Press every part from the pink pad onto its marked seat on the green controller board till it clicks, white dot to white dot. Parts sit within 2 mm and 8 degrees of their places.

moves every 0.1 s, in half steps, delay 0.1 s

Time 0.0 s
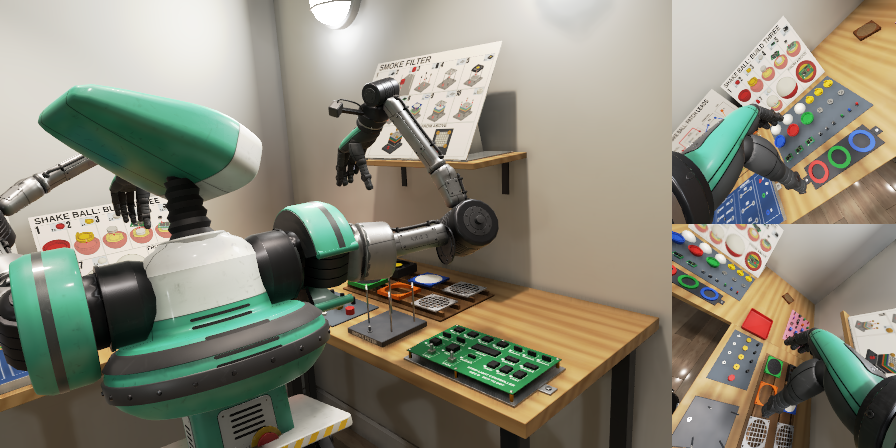C513 R506541539499600500449499586096t515488623i521606624m504606625r487607622l472604602e557561490 L378553542500600500552500415096t515512623i521394624m504394625r487393622l472396602e343535456

hold
R502492498e496500512 L502490498e500506506
R502476496502500500500e492496528 L502472496502500500500e508518514
R502458494e488482534 L502454496e516514518
R502448494e490464526 L502446496e524502518
R502448498e494456514 L502450498e526498516
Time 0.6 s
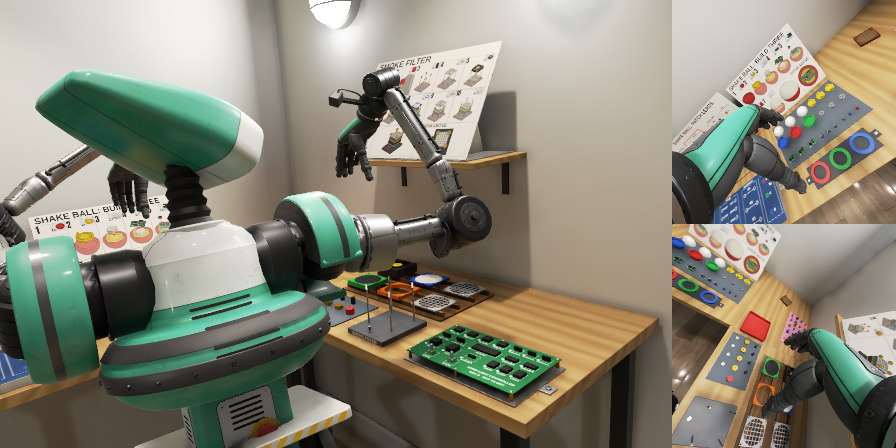C513 R507533538499600501449499586096t515488623i521606624m504606625r487607622l472604602e555557496 L379544541500600501552501415096t515512623i521394624m504394625r487393622l472396602e346537460

R500458500e498458506 L498462502e524500514
R498470504e500468502 L496476504e524506512
R496484506e504474492 L496490506e522512508
R496496504500500498500 L498500504e516516508
Le508514508
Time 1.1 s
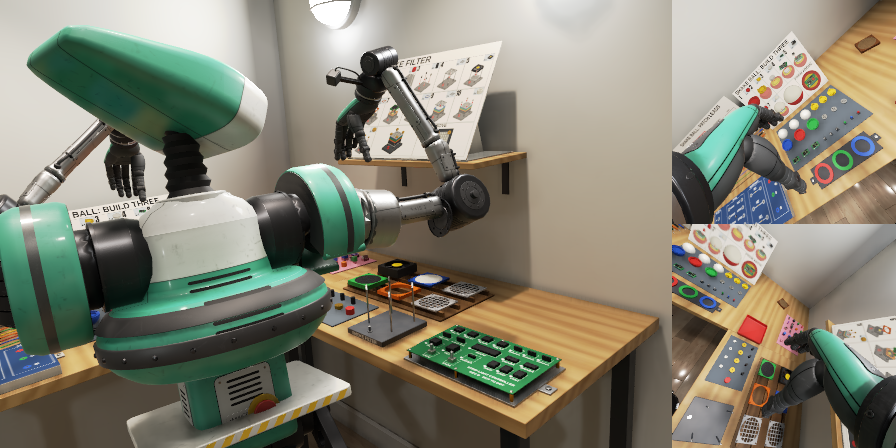C513 R506526539500600501448499586096t515488623i521606624m504606625r487607622l472604602e555549495 L378538542500600501552500415096t515512623i521394624m504394625r487393622l472396602e352539462

L500504500498500500500
hold
hold
B500500499
B500501496
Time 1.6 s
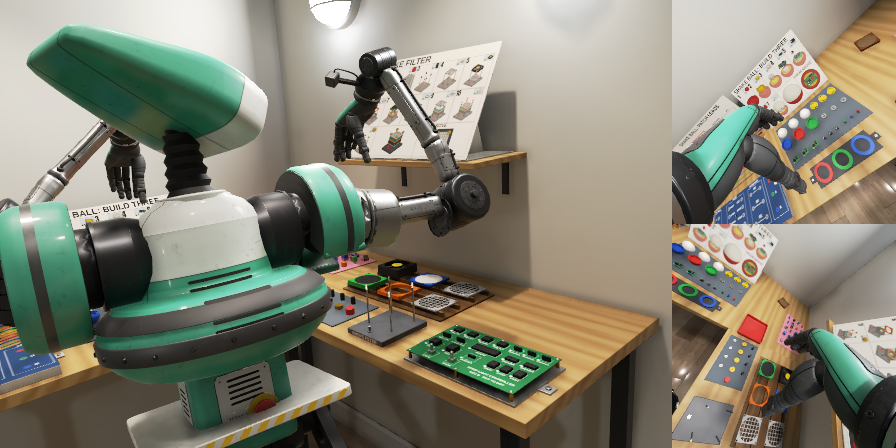C513 R506526539500600500449500586096t515488623i521606624m504606625r487607622l472604602e555549496 L378539542500600500552500415096t515512623i521394624m504394625r487393622l472396602e353540463

B501502490
B503503485
B504503480
B504504474
L500498500 B504505469
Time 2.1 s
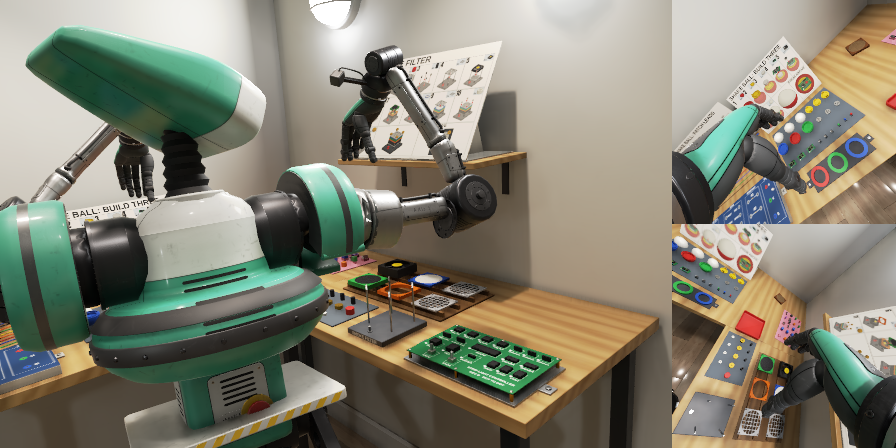C513 R512526536500600500454500589096t515488623i521606624m504606625r487607622l472604602e558549489 L384539547500600500547500412096t515512623i521394624m504394625r487393622l472396602e354540470

B505506464
B506507459
B507508454
B508508450
B509509446
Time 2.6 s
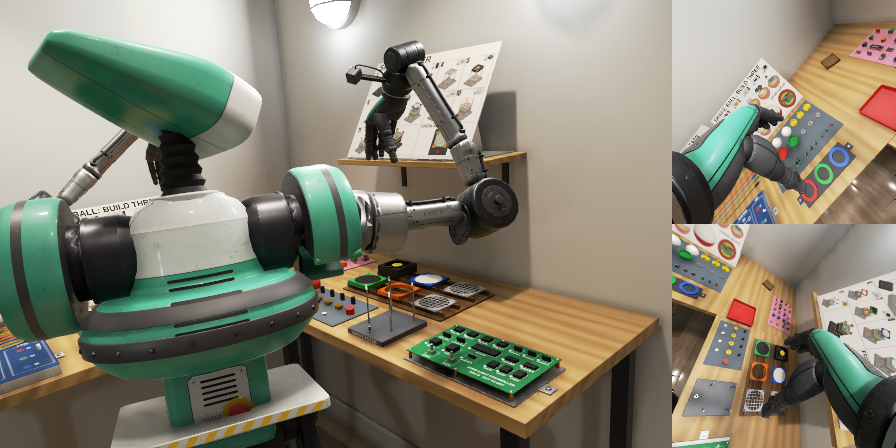C513 R523526526500600501467499595096t515488623i521606624m504606625r487607622l472604602e562549476 L399538556500600500534500406096t515512623i521394624m504394625r487393622l472396602e357539482

B509510441
B510510437
R500498498 B511511434
B511512431
B511512427
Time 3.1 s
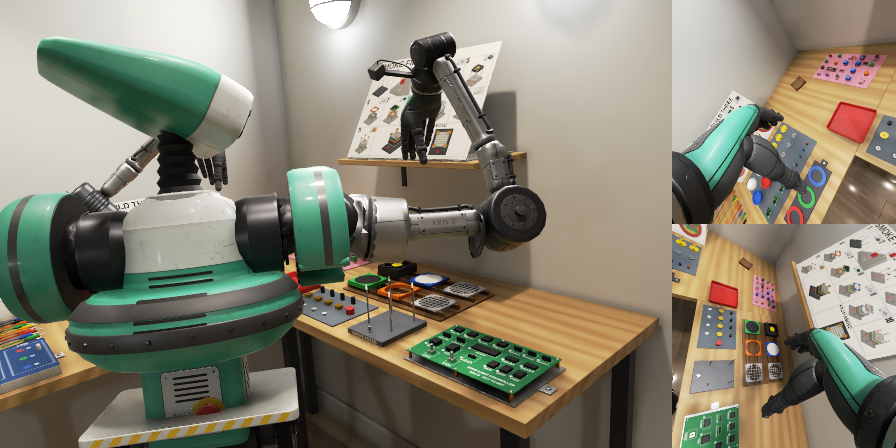C513 R539526509500600501490499600096t515488623i521606624m504606625r487607622l472604602e565549452 L425538567500600500511500401096t515512623i521394624m504394625r487393622l472396602e366539504

B512512424
B513512422
B513513420
B513513419
B513514417
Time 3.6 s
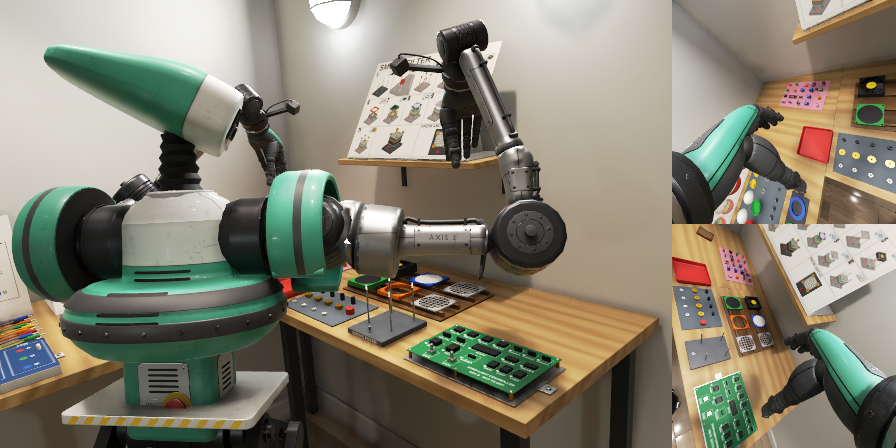C513 R553526479500600501523499597096t515488623i521606624m504606625r487607622l472604602e558549415 L464539571500600500478500402096t515512623i521394624m504394625r487393622l472396602e391539532

B513514416
B514514415
B514513414
B514513414
B514514415
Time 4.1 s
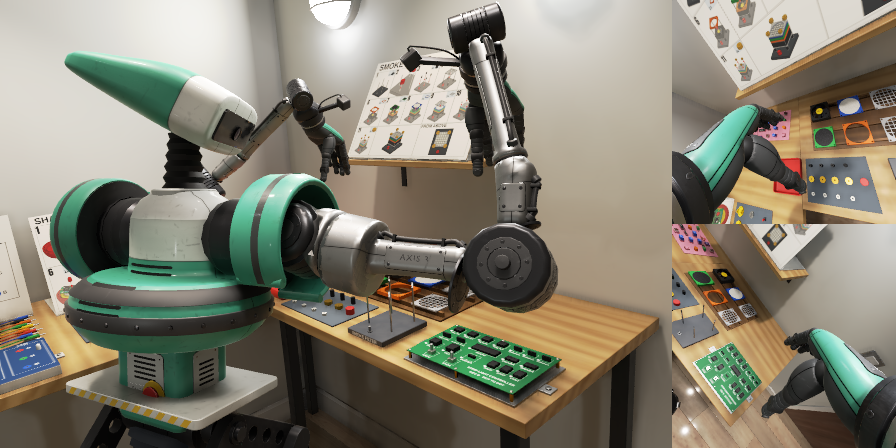C513 R557526450500600500550499586096t515488623i521606624m504606625r487607622l472604602e545549390 L498538564500600500451500413096t515512623i521394624m504394625r487393622l472396602e414539547

B514514416
B513513416
B513513417
B513513419
B513513422
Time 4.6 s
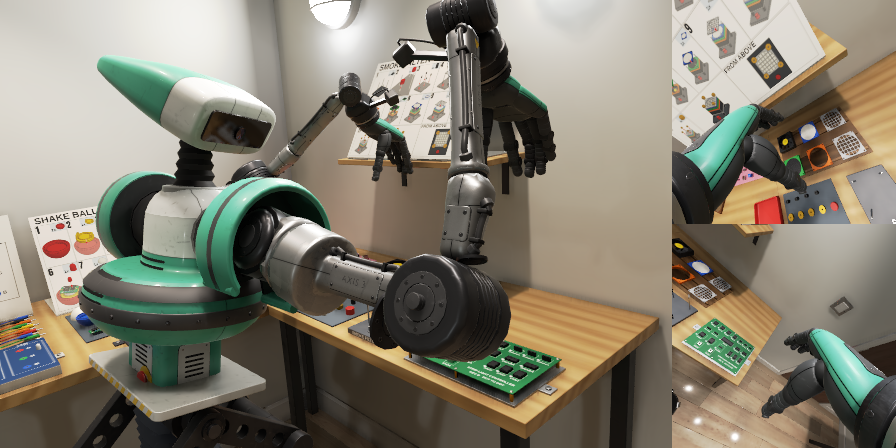C513 R552526418501600500575499566096t515488623i521606624m504606625r487607622l472604602e521549365 L532538545500600500426500433096t515512623i521394624m504394625r487393622l472396602e446539555

B512513424
B511512426
B511511429
B511511433
B510511436
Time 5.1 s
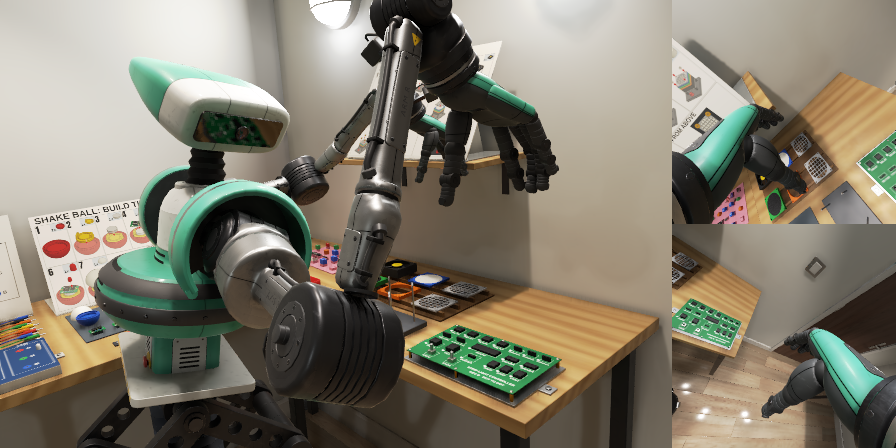C513 R537526391501600500591499540096t515488623i521606624m504606625r487607622l472604602e489549348 L556538518500600500409500459096t515512623i521394624m504394625r487393622l472396602e481539553

B509510439
B509509444
B508509448
B507508452
B507507457
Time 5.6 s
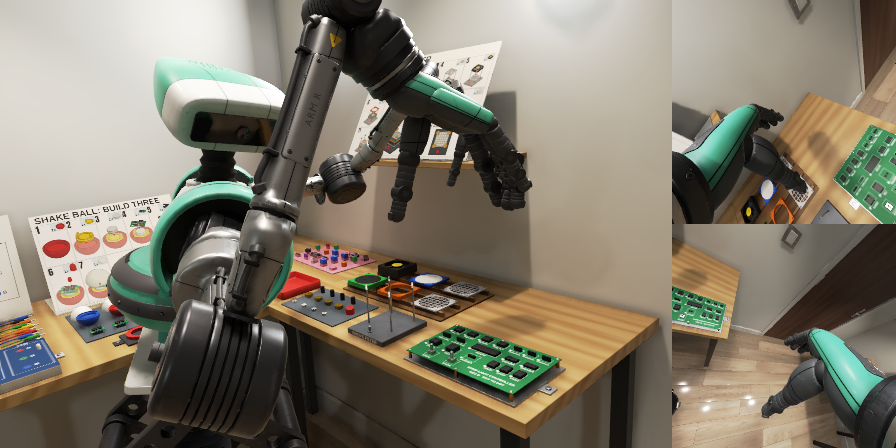C513 R523526376501600500598499520096t515488623i521606624m504606625r487607622l472604602e466549344 L568538496500600500402500479096t515512623i521394624m504394625r487393622l472396602e502539546

B506506462
B505506467
B504505472
B504504477
B503503483
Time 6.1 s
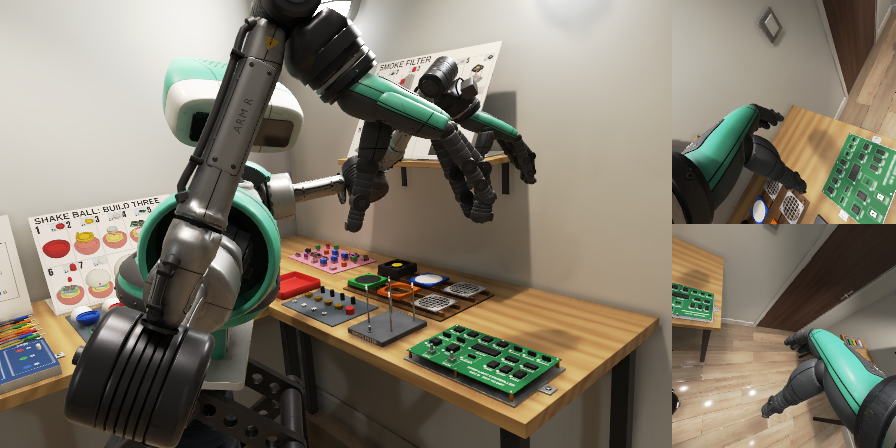C513 R514526369501600500600499509096t515488623i521606624m504606625r487607622l472604602e455549343 L572538483500600500401500490096t515512623i521394624m504394625r487393622l472396602e512539540

B502502488
B501501493
hold
hold
hold
hold
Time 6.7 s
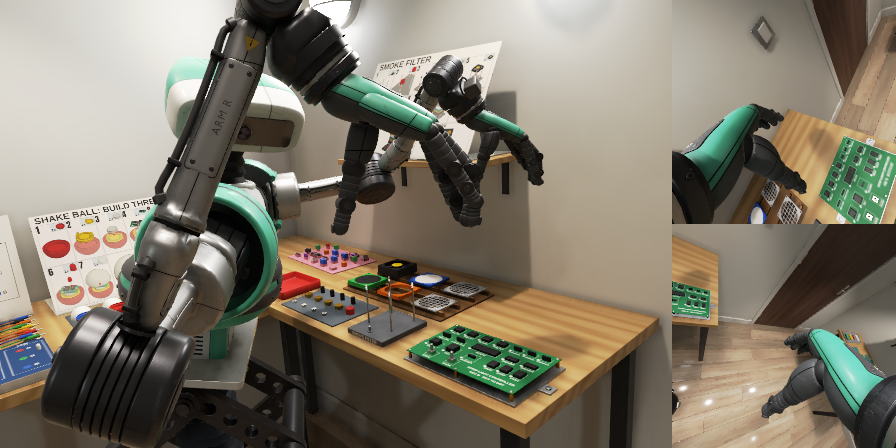C513 R511526367501600500600499506096t515488623i521606624m504606625r487607622l472604602e451549343 L573538479500600500400500493096t515512623i521394624m504394625r487393622l472396602e515539538

Lm500501500
Li498500500m500512501r500507501l500501501
Li496500500m500543488r500533498l502518507
Li495500500m501557464r501561474l505549500
Lm502541455r502553453l507561474
Li498500500m502517468r500526452l504540454
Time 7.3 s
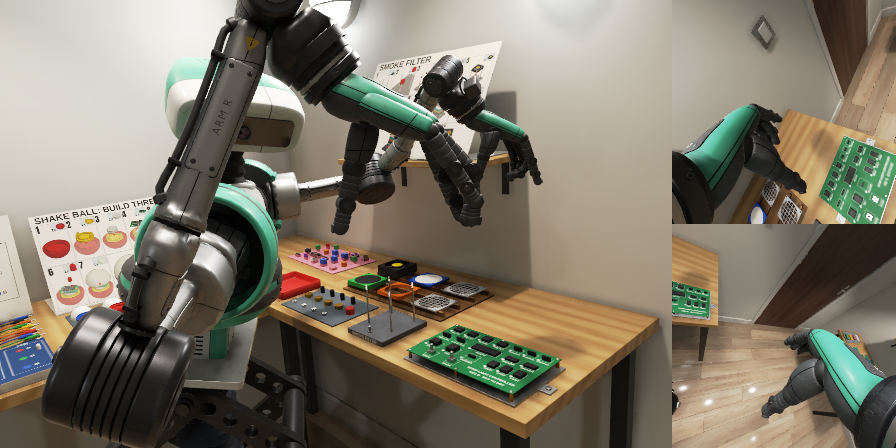C513 R511526367501600500600499506096t515488623i521606624m504606625r487607622l472604602e451549343 L573538479500600500400500493075t515512623i517395624m505448600r490446606l476435607e515539538

Lm501504487r501506474l501514463
Lm500502493r501501494l500500482
Lm500500495r501500498
L498508504t500495501i500505501m500500497r500499496l501499497
L494524510t500490502i500510502e496506526
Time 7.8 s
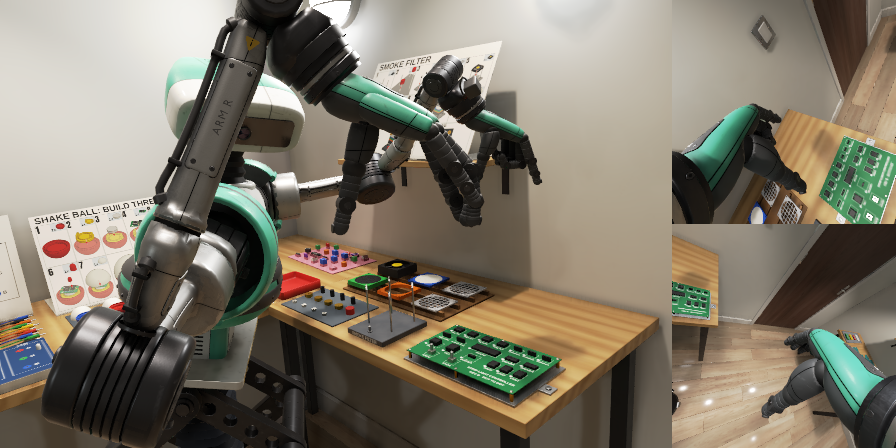C513 R511526367501600500600499506096t515488623i521606624m504606625r487607622l472604602e451549343 L573539479500600500400500493069t515511623i515396624m506456574r490460568l479461561e515540539

L490550522500494498500t500488501i500512501r500500498e490506550
L484578536500486498500t500488500i500513500e480508574
L478600550500476500500t500490500i500511500e476518574
L474608562500460502500t500489500i500512500e474520568
L470606568502452500500t500488500i500512500e472510562
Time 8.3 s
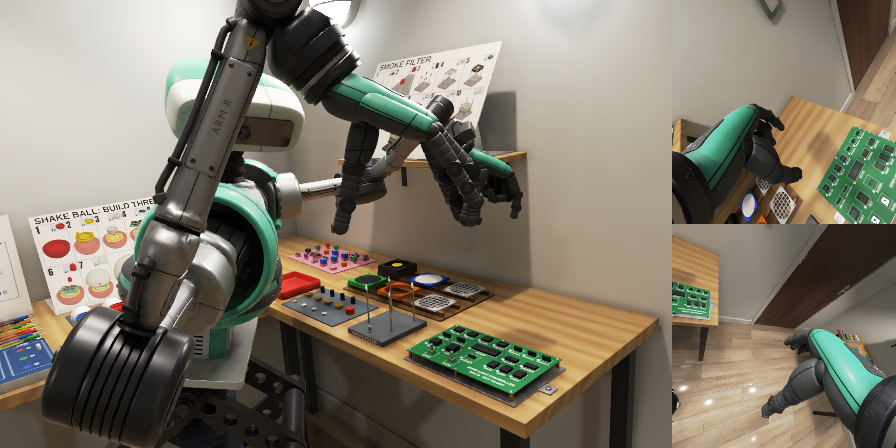C513 R511526367501600500600499506096t515488623i521606624m504606625r487607622l472604602e451549343 L569561490501600500403501474041t515492625i515417626m506456574r490460566l479461560e510544556

L466602574502454500500t500490500i500512500e470516560
L460586584500458500500t500491500i500512500e464510560
L454564598502460502500t500491500i500511500e454490568
L448534608502462500500t500491500i500506500e442484574
L440512614500470500500t500498499i500503499e430494576
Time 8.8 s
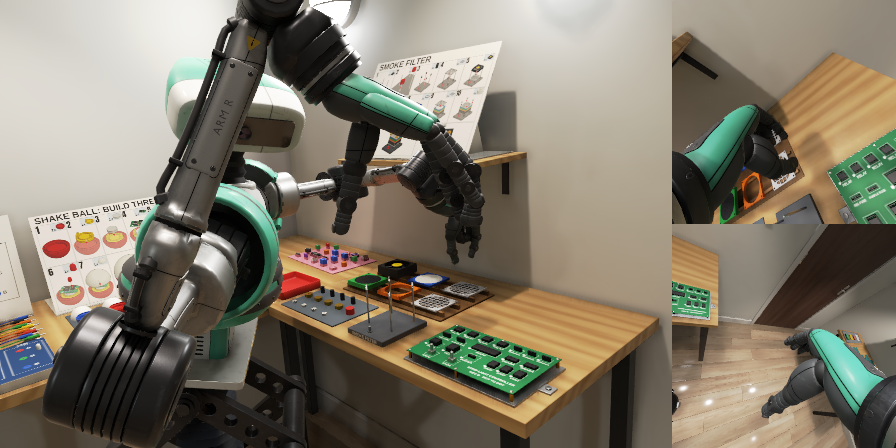C513 R512526367501600500600499506096t515488623i521606624m504606625r487607622l472604602e451549343 L557582515502600502421503438016t515477625i515434626m506457574r490460566l479461560e499544575

L436500616502480500500t501486496i502517495m500500498r500500498l500500498e414500580
L436498616t500496500i500502500m500500501r500501500l500501500e398500576
L436496612502500502500m500500501r500500501l500500501e378500575
L436498610502508502500t499502501i499497501m500500501r500500501l500500501e360496565
L436500610502514500500i499497501e344500549
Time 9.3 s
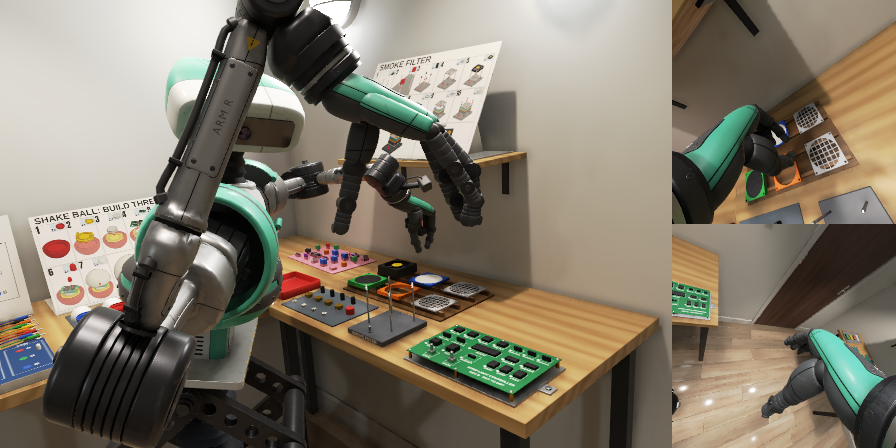C513 R512526367500600500600500506096t515488623i521606624m504606625r487607622l472604602e451549343 L540582547502600503425503433008t515471624i516438625m506457575r490460566l479461560e468544596

L434498608502516500500t500499500
L432502608502514500500
L432500606500512498500i500499500
L428502604500508500500
L426502604502504500500e360496453
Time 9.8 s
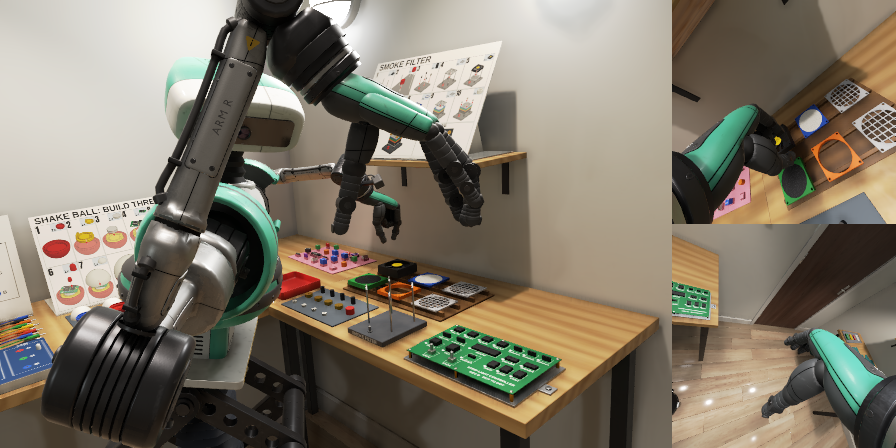C513 R511526367501600500600499506096t515488623i521606624m504606625r487607622l472604602e451549343 L524583573503600503418504443008t515470624i515437626m506457574r490460566l479461560e431543599

L424502604502500498500e374508443
L422500602500496498500
L422500600500494498500
L424504602500494500500
L432508606e452508456
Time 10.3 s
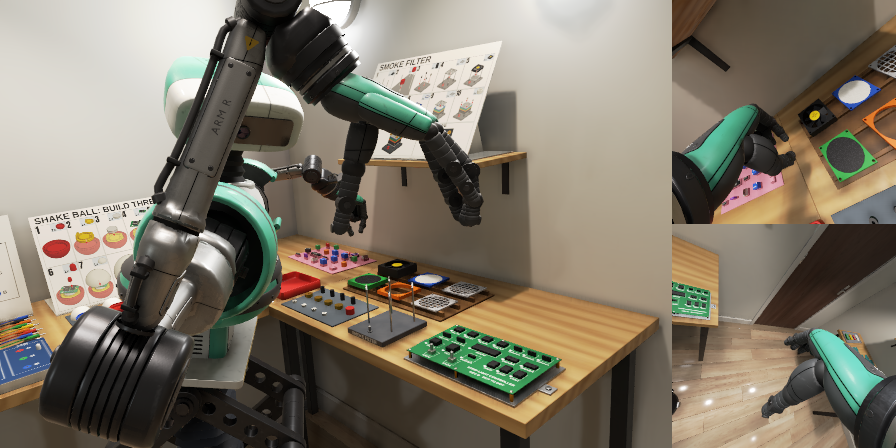C513 R511526367501600500600499506096t515488623i521606624m504606625r487607622l472604602e451549343 L503583602505600504419506442008t515470624i515437626m506457574r490460566l479461560e398543585

L442524608502498500500e470514470
L464540608502500498500e492512492
L492552608e520510520
L522556598500504498500
L548552578502508498500
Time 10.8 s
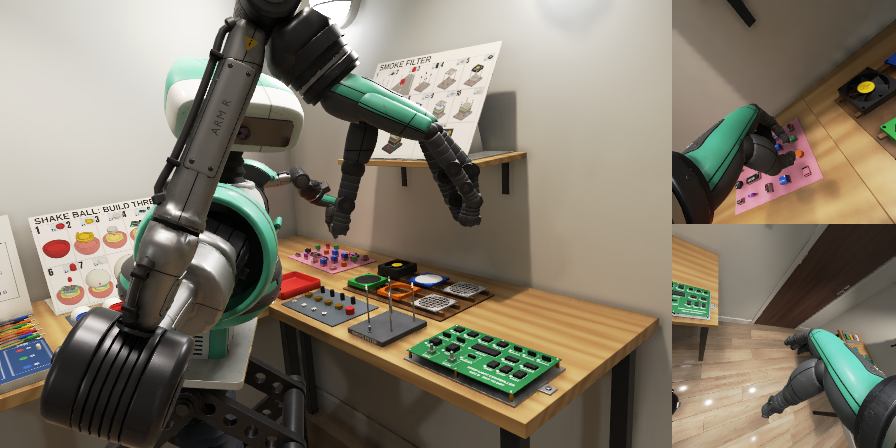C513 R511526367501600500600499506096t515488623i521606624m504606625r487607622l472604602e451549343 L495595633506600503419507442008t515470624i515437625m506457574r490460566l479461560e395546583

L556542556502508498500
L546528532
L528514516
L514506504
L504500500
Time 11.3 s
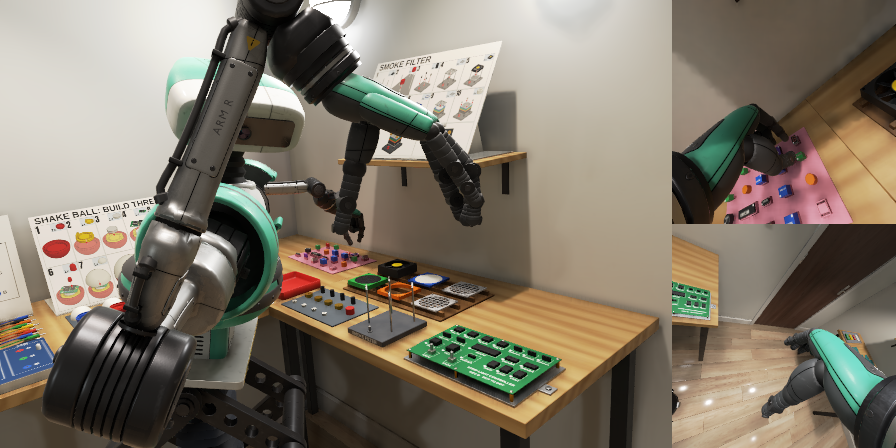C513 R511526367501600500600499506096t515488623i521606624m504606625r487607622l472604602e451549343 L504602642507600504417507445008t515470624i515437626m506457574r490460566l479461560e405546590

L502498500502500500500
hold
hold
L500500498
hold
hold
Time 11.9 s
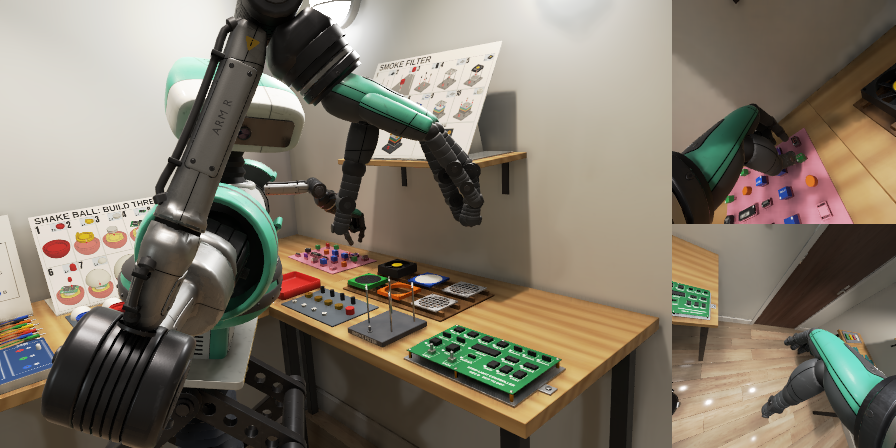C513 R511526367501600500600499506096t515488623i521606624m504606625r487607622l472604602e451549343 L504602642507600505417508445008t515470624i515437626m506457574r490460566l479461560e405546590

hold
L498506502
L496514502
L496522502
L494526502e500508500
L494526502
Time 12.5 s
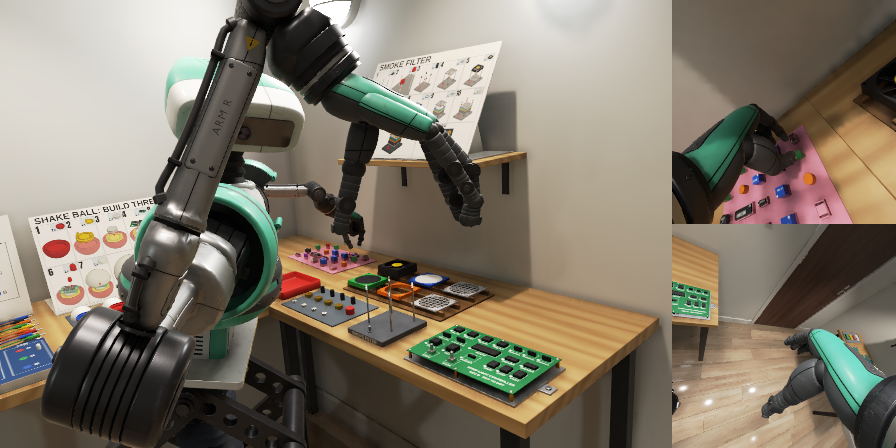C513 R511526367501600500600499506096t515488623i521606624m504606625r487607622l472604602e451549343 L504606643506600504417508445008t515470624i515437626m506457574r490460566l479461560e405547590

L494524502
L496520500
L498512500
L498508500
hold
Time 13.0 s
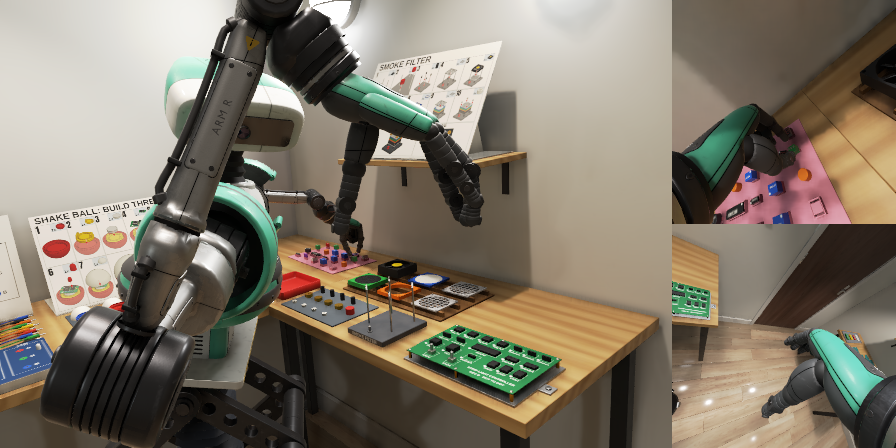C513 R511526367501600500600499506096t515488623i521606624m504606625r487607622l472604602e451549343 L503611643506600505417508445008t515470624i515437626m506457574r490460566l479461560e405547590

hold
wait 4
L500508502502502498500
L500516502
L500518502
L500514500
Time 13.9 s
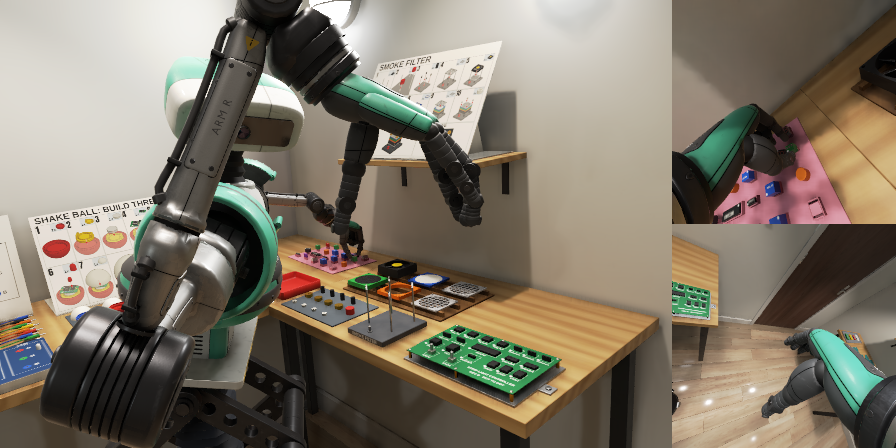C513 R511526367501600500600499506096t515488623i521606624m504606625r487607622l472604602e451549343 L503614643507600505417509446008t515470624i515437626m506457574r490460566l479461560e406547590

L500508500
L500504500
hold
hold
Lt500498500i500503500
Lt500496500i501505500
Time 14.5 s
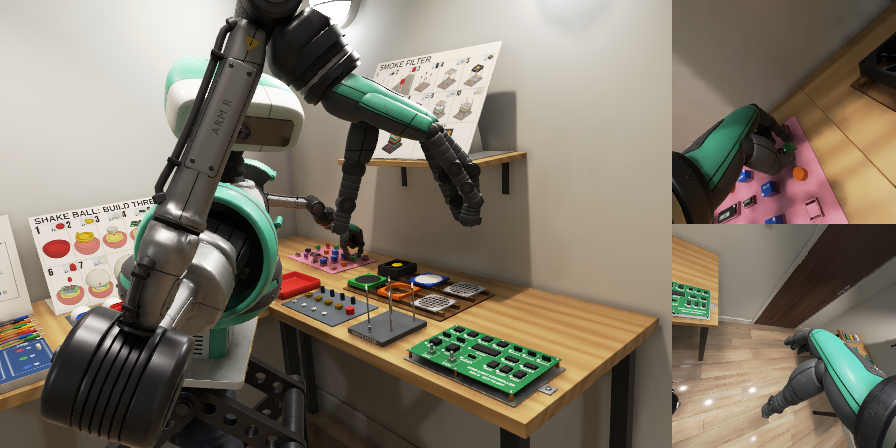C513 R511526367501600500600499506096t515488623i521606624m504606625r487607622l472604602e451549343 L503615643507600505417509446008t515470624i515437626m506457574r490460566l479461560e406547590

Lt500496500i501505500
Lt500496500i501506500
Lt500496500i500505500
Lt500497499i500504498m500500499r500500499l500500499
Lt500495498i500505497m500500497r500500497l501500497
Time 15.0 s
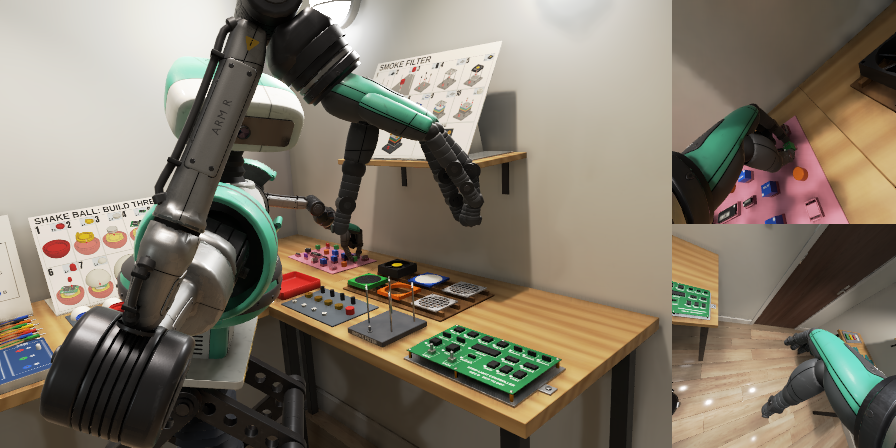C513 R511526367501600500600499506096t515488623i521606624m504606625r487607622l472604602e451549343 L503615643507600505417509446002t515467625i516442626m506457574r490460566l478461560e406547590

Li501505498
Lt501492498i501507499m500500497r500500497l501500497
Lm500500497r500500497
hold
Lm500500497r500499498l500499498
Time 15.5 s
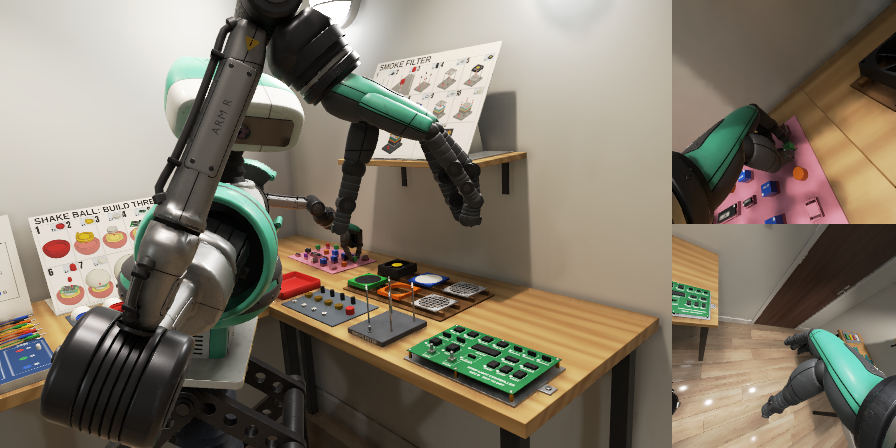C513 R511526367501600500600499506096t515488623i521606624m504606625r487607622l472604602e451549343 L503615643507600505417509446001t515466624i516442626m506456570r490460562l479461556e406547590

hold
hold
Lm500500498r499499499l500499499
L500498500
L500494500
L500488500
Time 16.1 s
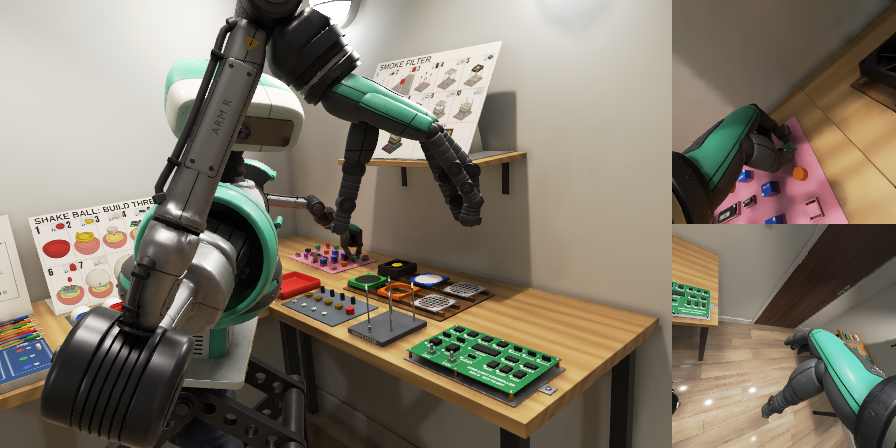C513 R511526367501600500600499506096t515488623i521606624m504606625r487607622l472604602e451549343 L503615643507600505417509446001t515466624i516443626m506456566r490459559l478459554e406547590

L500476498
L494460494e488502492
L476442480e468502478
L460428458
L452426432
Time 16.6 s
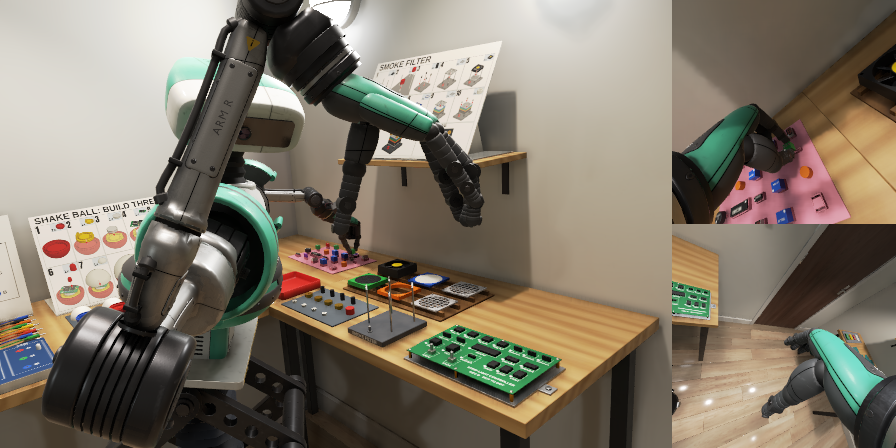C513 R512526367500600500600500506096t515488623i521606624m504606625r487607622l472604602e451549343 L499604640508600506417509446001t515466624i516443626m506456566r490459559l478459554e399547585

L460428410498498502500
L486432398498498502500e460490462
L520440394e482494484
L548454396e514492514
L570472396498498502500e540492540
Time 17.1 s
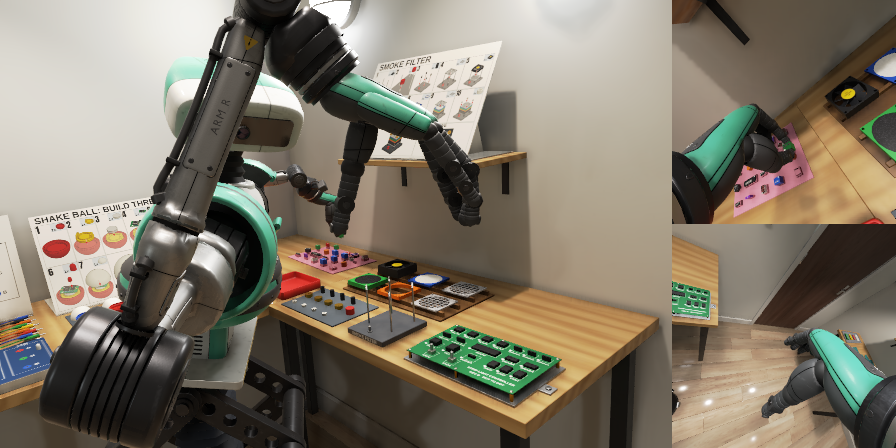C513 R511526367501600500600499506096t515488623i521606624m504606625r487607622l472604602e451549343 L496586615507600506417509445001t515466624i516443626m506456566r490459559l478459554e391544579

L584486400e564490558
L590498404e588494568
L590500404e604500568
L588500402
L584500398500498498500
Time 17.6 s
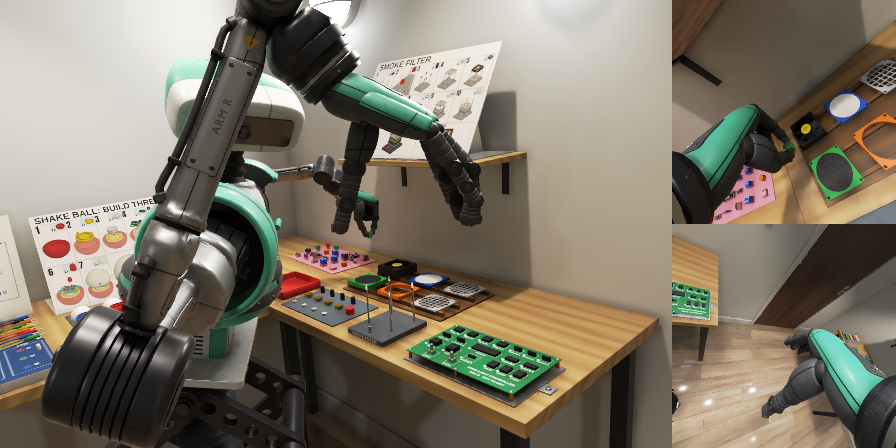C513 R512526367501600500600499506096t515488623i521606624m504606625r487607622l472604602e451549343 L517583590507600505418508444001t515466624i516443626m506456566r490459559l478459554e409542592

L578500394
L570498390
L564498386500498500500
L561500382
L557500380e654510469
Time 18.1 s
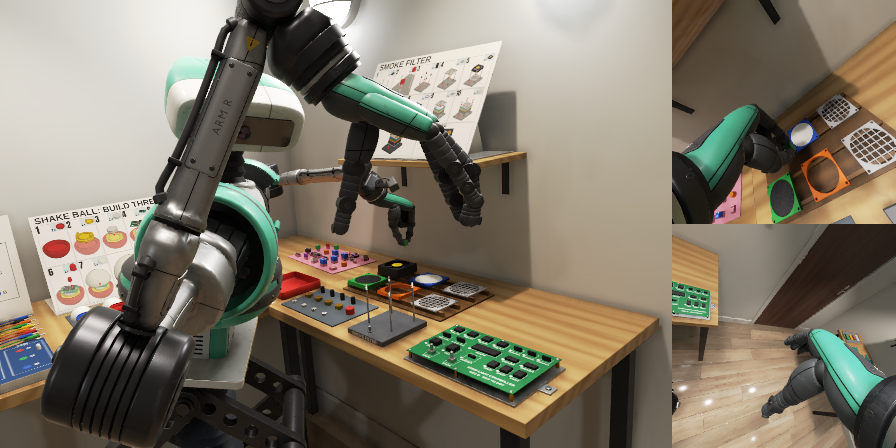C513 R511526367501600500600499506096t515488623i521606624m504606625r487607622l472604602e451549343 L537583561507600505419509442001t515466624i516443626m506456566r490459559l478459554e449544600

L555500378500500500500e648506453
L555498378500498500500e642504435
L555500378e628506425
L553498378e614502412
L553500378500500498500e602500402
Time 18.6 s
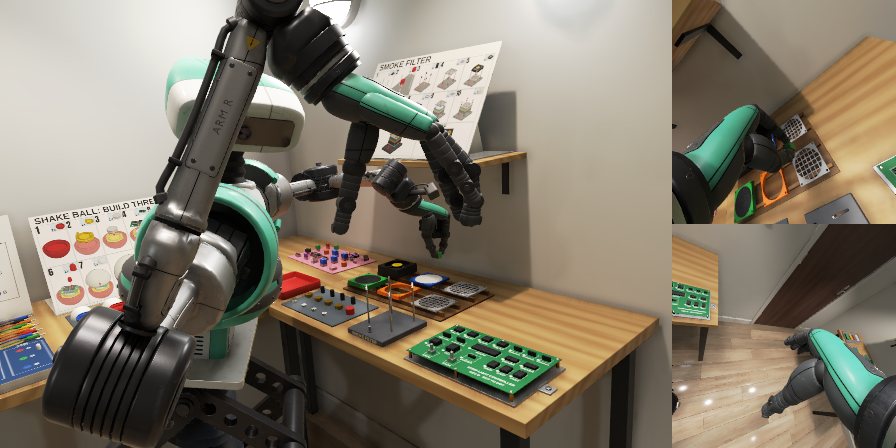C513 R512526367501600500600499506096t515488623i521606624m504606625r487607622l472604602e451549343 L553583524507600506420509441001t515466624i516443626m506456566r490459559l478459554e494546580

L553500378498498498500e588482394
L553500378e572460392
L553504380e560462386
L553516382500500498500e551488380
L550528384e539508380
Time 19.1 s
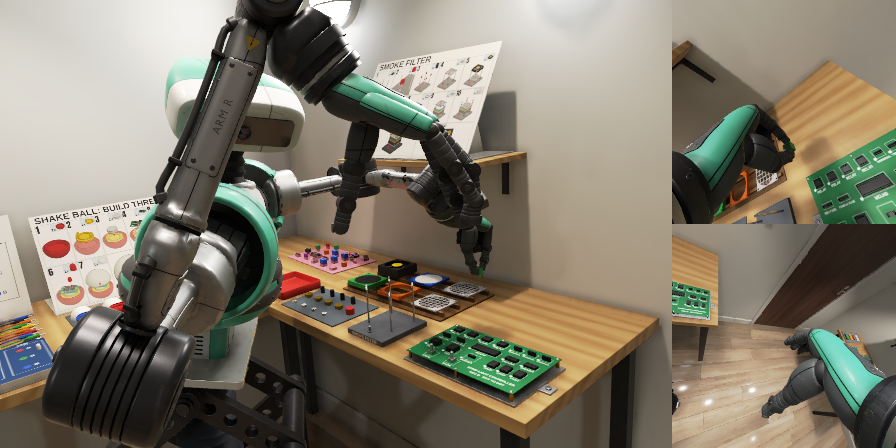C513 R511526367501600500600499506096t515488623i521606624m504606625r487607622l472604602e451549343 L566584494507600506421509440001t515466624i516443626m506456566r490459559l478459554e510540555

L550542388498500500500e527518380
L548548394t500494498i501508497e517524378
L542546404498500498500e504532386
L534538420
L524528444498500498500
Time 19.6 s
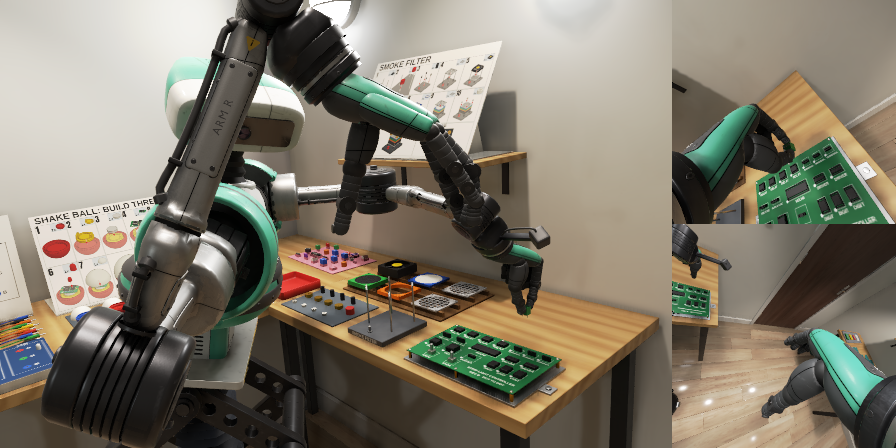C513 R512526367501600500600499506096t515488623i521606624m504606625r487607622l472604602e451549343 L579594464506600506422509439002t515467624i516444626m506456566r490459559l478459554e516545522

L516516470
L508506490i501506498
hold
L500500500500500498500
hold
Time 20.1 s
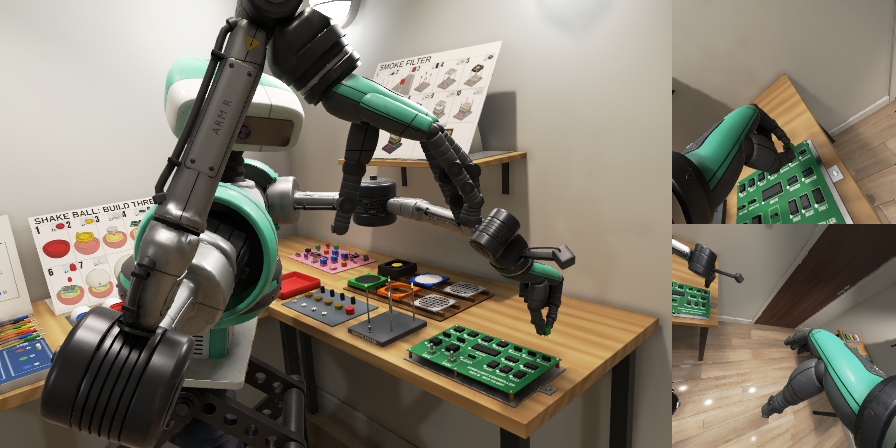C513 R512526367501600500600499506096t515488623i521606624m504606625r487607622l472604602e451549343 L582598456507600505422509438002t514467624i516444626m506456566r490459559l478459554e514548511

hold
hold
Lt502493499i501506498
hold
hold
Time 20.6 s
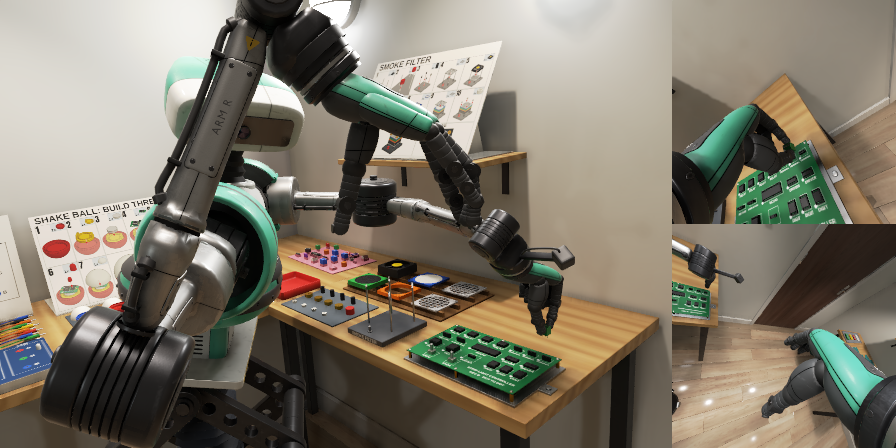C513 R512526367501600500600499506096t515488623i521606624m504606625r487607622l472604602e451549343 L582598456507600506422509438002t515467625i516444626m506456566r490459559l478459554e514548511

hold
L502510502500496500500
L504520506500494500500
L504530506498492502500
L506532508498490502500
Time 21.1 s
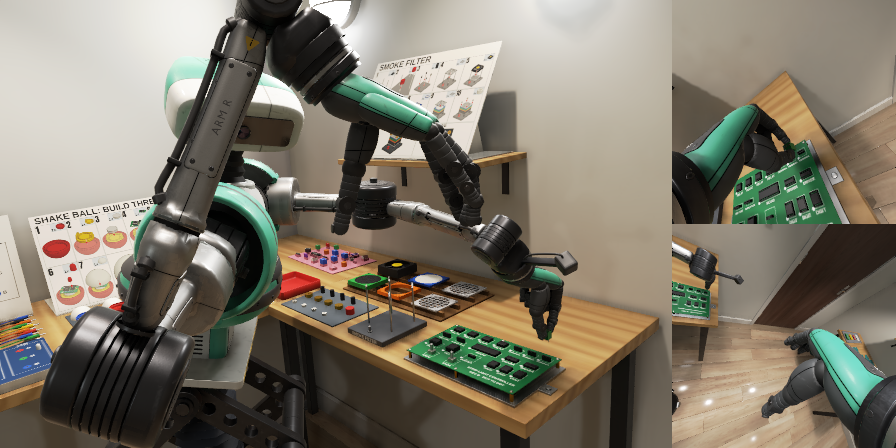C513 R511526367501600500600499506096t515488623i521606624m504606625r487607622l472604602e451549343 L583601457507600506424509436002t515467625i516443626m506456566r490459559l478459554e514549510

L506528506498490500500
L502520504
L500510502500498500500
L500502502500498500500
hold
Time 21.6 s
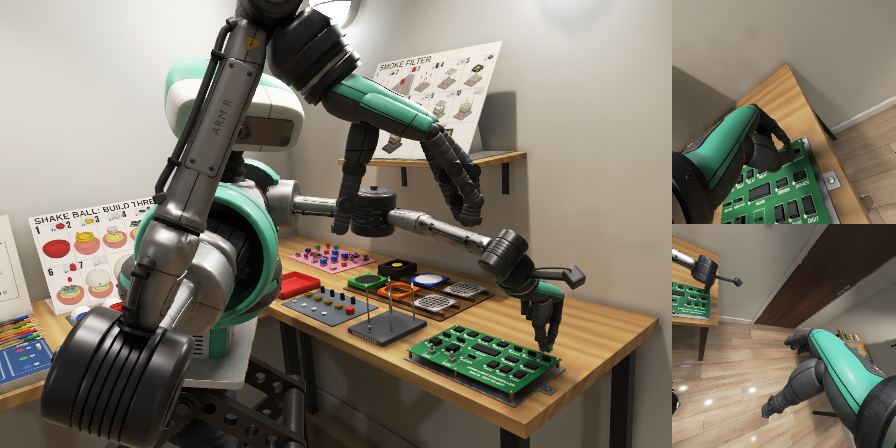C513 R511526367501600500600499506096t515488623i521606624m504606625r487607622l472604602e451549343 L584607458506600505428508431002t515467625i516443626m506456566r490459559l478459554e513553508

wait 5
L500500500
hold
hold
hold
L500502500498506504500
L500504502494510506500
L500504502
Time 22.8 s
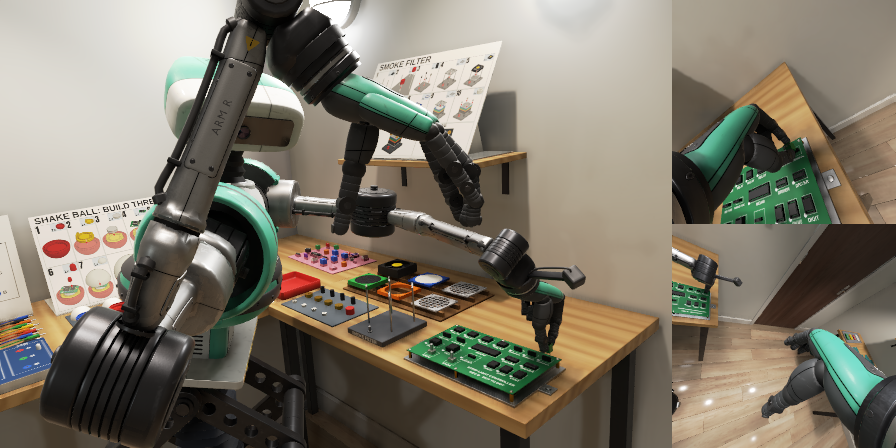C513 R511526367501600500600499506096t515488623i521606624m504606625r487607622l472604602e451549343 L584608458504600503425505434002t515467625i516443626m506456566r490459559l478459554e514553510

L500504502498502502500
L500506500t500492498
L500508500
L500508500
L500506500
